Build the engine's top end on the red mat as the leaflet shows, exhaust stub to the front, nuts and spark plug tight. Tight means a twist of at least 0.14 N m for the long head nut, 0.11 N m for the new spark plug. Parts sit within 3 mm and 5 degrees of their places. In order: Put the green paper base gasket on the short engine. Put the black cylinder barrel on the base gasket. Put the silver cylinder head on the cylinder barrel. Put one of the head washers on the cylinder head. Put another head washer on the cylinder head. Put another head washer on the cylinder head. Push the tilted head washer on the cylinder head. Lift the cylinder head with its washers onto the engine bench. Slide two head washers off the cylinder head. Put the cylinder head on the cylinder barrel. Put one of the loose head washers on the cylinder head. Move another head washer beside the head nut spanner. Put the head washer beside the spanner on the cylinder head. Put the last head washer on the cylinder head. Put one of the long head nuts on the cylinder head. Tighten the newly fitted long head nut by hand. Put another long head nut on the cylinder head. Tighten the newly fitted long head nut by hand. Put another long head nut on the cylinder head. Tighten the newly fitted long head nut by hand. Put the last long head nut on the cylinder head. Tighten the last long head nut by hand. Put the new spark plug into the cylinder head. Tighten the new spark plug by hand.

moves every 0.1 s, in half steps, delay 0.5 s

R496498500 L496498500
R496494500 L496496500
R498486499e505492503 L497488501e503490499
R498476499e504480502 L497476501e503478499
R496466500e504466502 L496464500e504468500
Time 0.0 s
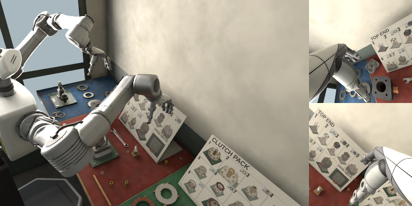C535 R521648438500600500567500575104t509490633i525612635m507613635r489613631e456612347 L443637510500600500433500425103t509510633i525388635m506387635r489387631e363596551

R496456500e506462501 L496456500e504462500
R496446500e508460502 L496448498e504456497
R496444500e508460502 L496446498e502454496
R496446498e507460504 L496448498e502456496
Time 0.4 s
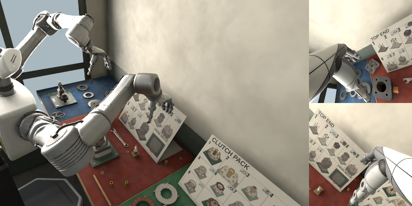C535 R522646438500600500567500575104t509490633i525612635m507613635r489613631e456612347 L443636510500600500433500425103t509510633i525388635m506387635r489387631e363595551

R498452499e505462503 L497452501e503458499
R497458501e505460503 L497458501e503460499
R496458500e506462501 L496458500e503460499
R496458500e504460500 L496458500e504460500
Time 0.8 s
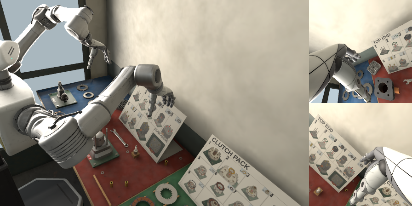C535 R521637438500600500567500575104t509490633i525612635m507613635r489613631e457604347 L443626510500600500433500425103t509510633i525388635m506387635r489387631e363587551

R496456498e504458502 L496456500e504460500
R496454498e505458503 L496456500e503458499
R496454500e505460503 L496456500e503460499
R496454500e506462501 L496456500e503460499
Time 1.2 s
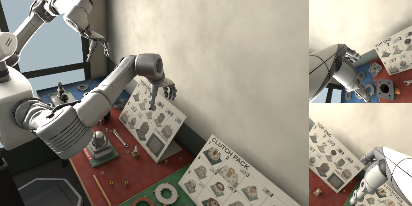C535 R522626438500600500567500575104t509490633i525612635m507613635r489613631e457593347 L443616510500600500433500425103t509510633i525388635m506387635r489387631e363575550

R496456500e506462501 L497456501e504460500
R496456500e506460501 L498456499e504458500
R496454500e505456503 L496454498e504456500
R496452498e504456502 L496454500e503456499
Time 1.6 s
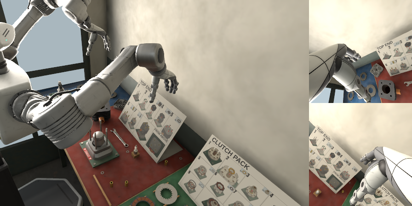C535 R522618438500600500567500575104t509490633i525612635m507613635r489613631e457586347 L443608510500600500433500425103t509510633i525388635m506387635r489387631e363569550

R496452498e505458503 L496454500e503458499
R496454500e505460503 L496456500e503460499
R497456501e505460503 L496456500e504460500
R497462501e504458502 L496462500e504462502
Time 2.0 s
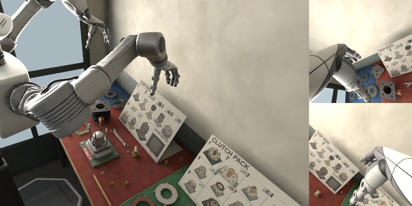C535 R521609438500600500567500575104t509490633i525612635m507613635r489613631e457577347 L443599510500600500433500425103t509510633i525388635m506387635r489387631e363560550

R496470500e502460501 L496472500e505466503
R496482500e502476501 L496482500e504480502
Re504494500
hold
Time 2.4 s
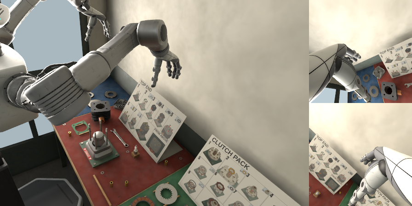C535 R521599438500600500567500575104t509490633i525612635m507613635r489613631e457566347 L443589510500600500433500425103t509510633i525388635m506387635r489387631e363548550

hold
hold
hold
L496498500 B499498499
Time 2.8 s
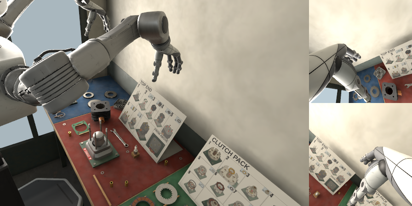C535 R521595438500600500567500575104t509490633i525612635m507613635r489613631e456560347 L443585510500600500433500425103t509510633i525388635m506387635r489387631e363543551

B495491495
B489481488
B482469481
B476459476
B472451471
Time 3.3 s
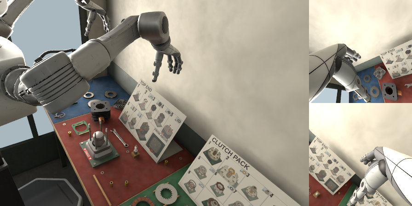C535 R522595438500600500567500575104t509490633i525612635m507613635r489613631e456560347 L443585510500600500433500425103t509510633i525388635m506387635r489387631e363543551

B469447468
B468445467
B468446467
B470450469
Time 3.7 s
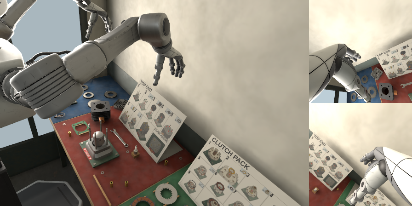C535 R524595423500600499570500572104t509490633i525612635m507613635r489613631e455559328 L449585498500600499431499428103t509510633i525388635m506387635r489387631e373543537

B474457473
B480465478
B486475485
B493487492
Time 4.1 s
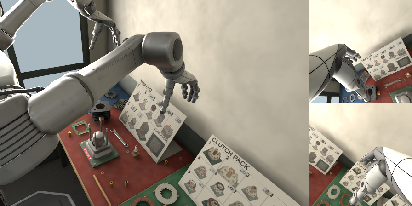C535 R531595380500600500576500565104t509490633i525612635m507613635r489613631e453560294 L463585461500600500424500435103t509510633i525388635m506387635r489387631e390543509

hold
hold
hold
hold
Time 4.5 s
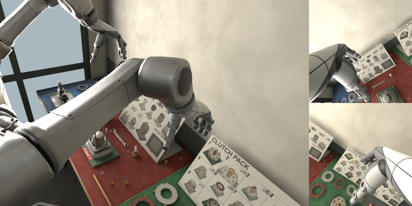C535 R532595350500600501580500560104t509490633i525612635m507613635r489613631e450560274 L469585436500600500420500440103t509510633i525388635m506387635r489387631e398543494

hold
hold
R496498498
hold
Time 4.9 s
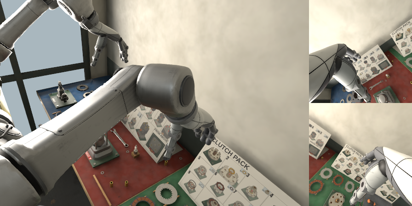C535 R532595347500600500581500559104t509490633i525612635m507613635r489613631e449560270 L470585434500600500419500441103t509510633i525388635m506387635r489387631e400544489

hold
hold
hold
Li498500500m499510500r500504501
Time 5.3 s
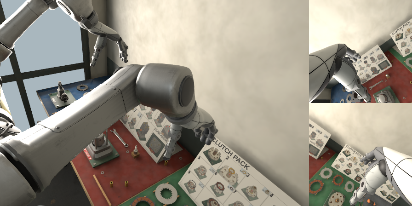C535 R532595345500600500581500559104t509490633i525612635m507613635r489613631e448560269 L470585431500600500419500441103t509510633i525388635m506387635r489387631e401543489

Li495500500m499537491r499525499
Li493500500m499558467r499561478
Li494500500m501550450r500563450
Lm501526460r502538445
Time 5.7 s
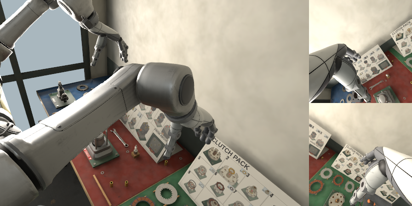C535 R532595346500600500581500559104t509490633i525612635m507613635r489613631e448560270 L470585433500600500419500441103t509510633i525388635m506387635r489387631e400543489

Lm501507478r502510463
Lm501502492r501499488
Lr500500496
Lm500500498
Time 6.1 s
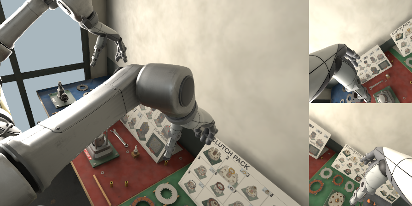C535 R532595345500600500581500559104t509490633i525612635m507613635r489613631e448560269 L470585432500600500419500441086t509510633i520388635m506427624r487418629e400543489

L494504503500496500500t500496500i499507501
L486520510500484500500t501493501i499510501
L475542518500468500500t502490501i500512501
L462566530500450500500t502490500i500510500e494486490
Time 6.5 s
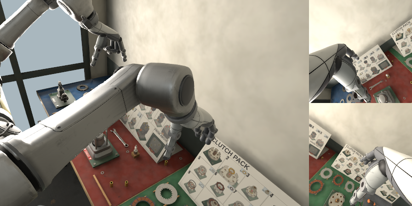C535 R532595345500600500581500559104t509490633i525612635m507613635r489613631e448560270 L470585432500600500419500441073t509510633i517388634m507453581r489456573e400543489

L451586538501436498500t502489500i500510497e489472478
L447592540503428499500t502490497i500510494e496474473
L447594540502428501500t502490494i500510491e506484471
L448594543501428503500t502490490i500510491e519502481
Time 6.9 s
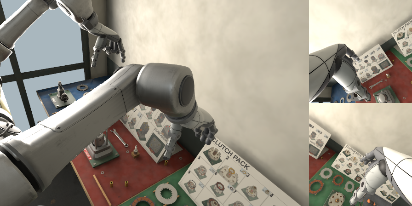C535 R532595345500600500581500559104t509490633i525612635m507613635r489613631e448560270 L469587433500600500422500437066t509506634i516395635m507453580r489457572e401543489

L448594543501426503500t502491491i500510494e530524495
L448596543501426503500t502491494i501510497e537540508
L448596543500428500500t502492498i501507500e535548516
L447596542500428500500t501494499i501505500e533554524
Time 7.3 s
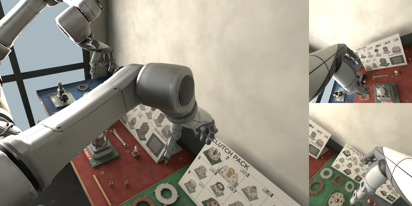C535 R532595345500600500581500559104t509490633i525612635m507613635r489613631e448560269 L460606441501600501461501408042t512491633i516411631m507453580r489457572e399539485

L447596540501428503500t501496500i501505500e529560531
L447596540501428503500t500496500e522564536
L447596542501428503500e514568543
L448594543499428502500t501496500e504570552
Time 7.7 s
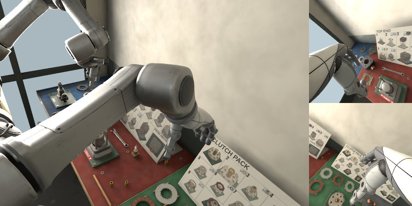C535 R532595345500600500581500559104t509490633i525612635m507613635r489613631e449560270 L450626450500600501512501401024t515479622i517424623m507453580r489457572e404545486

L448594543499428502500i500503499r500500499e495572556
L448596543500428500500t501493498i501508497m500500497r500500497e485580564
L447596542500428500500t500499500i499500500m500500501r501500500e473586569
L447594540499428502500i499497501m500500501r500500501
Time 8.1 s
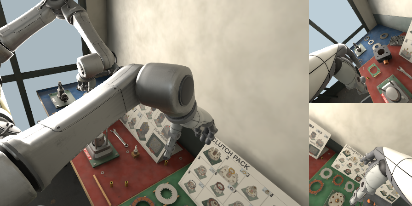C535 R532595345500600500581500559104t509490633i525612635m507613635r489613631e448560270 L440646458500600501560501420016t516473622i518429623m507453580r489457572e408558494

L449594541499428502500t500502501
L448594543500428500500
L448594543500428500500
L448594543498428499500
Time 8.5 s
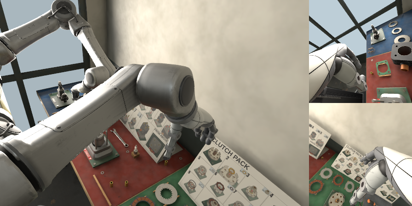C535 R532595345500600500581500559104t509490633i525612635m507613635r489613631e448560269 L429667467499600501592502460008t517468621i519434622m507453578r489457570e405573507

L450592539498432499500
L457584534499444497500
L468572526501458498500
L481552515501472498500e476532512
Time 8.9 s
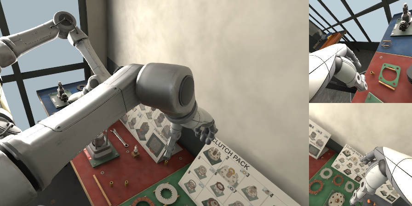C535 R532595345500600500581500559104t509490633i525612635m507613635r489613631e448560269 L419687476497600500599503512011t516469622i518430623m507453580r489457571e394589520

L487532507498484499500
L494514503
hold
hold
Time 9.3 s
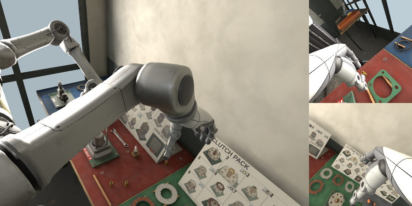C535 R532595346500600500581500559104t509490633i525612635m507613635r489613631e448560269 L410705483497600499584503554011t516469622i518429623m507453580r489457571e381602528

hold
L498500499
L498502499
L497510501
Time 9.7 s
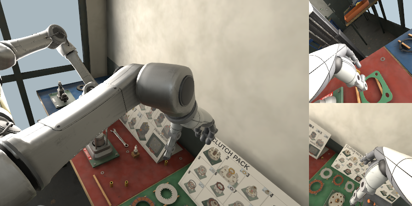C535 R532595345500600500581500559104t509490633i525612635m507613635r489613631e448559269 L408712485497600498578503563011t516469622i518429623m507453580r489457571e379605529

L496518500
L496530500501500498500
L496538500
L496540500
L498536499
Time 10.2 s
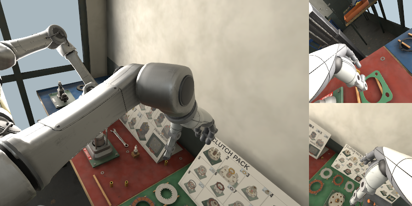C535 R532595345500600500581500559104t509490633i525612635m507613635r489613631e448559269 L408713485498600498578503562011t516469622i518429623m507453580r489457571e379605529

L498528499
L497520501
L497512501
L496508500
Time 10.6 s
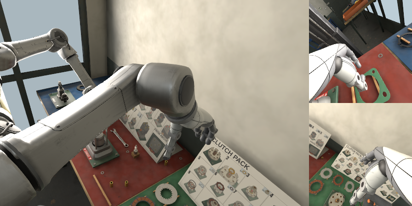C535 R532595345500600500581500559104t509490633i525612635m507613635r489613631e448559269 L408719485498600498578503562011t516469622i518429623m507453580r489457571e380609529

hold
hold
hold
hold
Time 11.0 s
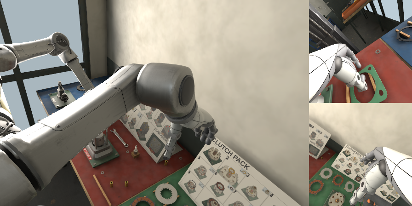C535 R532595345500600500581500559104t509490633i525612635m507613635r489613631e448559269 L408725485498600498578503562011t516469622i518429623m507453580r489457571e381614528

hold
L496498500
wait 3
L498500499
L498502499
hold
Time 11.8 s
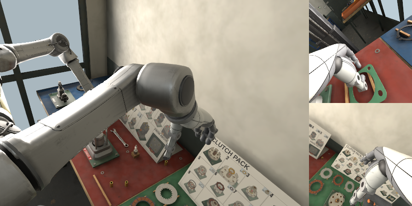C535 R532595345500600500581500559104t509490633i525612635m507613635r489613631e448559269 L408725485498600498578502562011t516469622i518429623m507453580r489457571e381615528

hold
L497496501
L497492501
L497492501
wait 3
Lt500497500i500503500
Lt501495500i501505500
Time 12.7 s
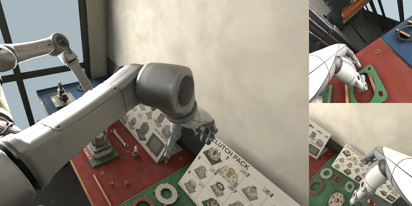C535 R532595345500600500581500559104t509490633i525612635m507613635r489613631e448559269 L408724485498600498578502562012t516469622i518429623m507453580r489457571e381614528

hold
Lt501495500i501505500
Lt501495500i500505500
Lt501495500
Lt501495500i500505500
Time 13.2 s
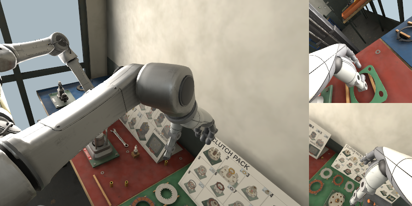C535 R532595345500600500581500559104t509490633i525612635m507613635r489613631e448559269 L408724485498600498578502562010t517468622i518431624m507453580r489457571e381614528

Lt501495500i501505500
Lt501495500i501505500
Lt500499500i500501500
Lt500497499i500504498m500500499r500500499
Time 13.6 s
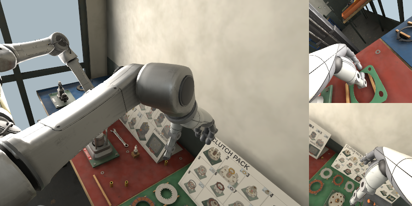C535 R532595345500600500581500559104t509490633i525612635m507613635r489613631e448559269 L408724485498600498578502562000t518461622i519437624m507453580r489457571e381614528

Lt500495498i501507496m500500496r500500497
L497498501t500495497
L497496501t501493497i502508496m500500497r500500497
L498490499t500494498i501507497m500500497r500500497
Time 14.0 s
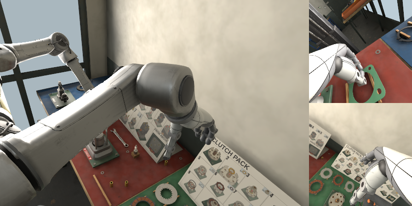C535 R532595345500600500581500559104t509490633i525612635m507613635r489613631e448559269 L408724485498600498578502562000t518457623i519440625m507453580r489457571e381614528

L498486499t500496499i500505498m500500497r500500497
L497482501m500500497r500500497
L497478501r500499498
L498478499t500497499i500503499
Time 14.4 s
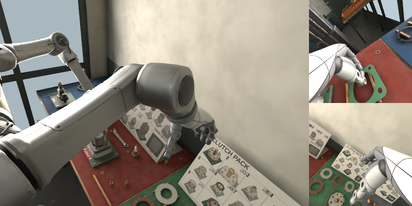C535 R532595345500600500581500559104t509490633i525612635m507613635r489613631e448559269 L408724485498600498578502562000t518457622i519440624m507453576r489457568e381614528

L498480499t500496499r500499499
L497486501i501504498m500499499r500499499
Lt500495498i501505497m500499498r500499498
Lt500494498m500499497r500499498
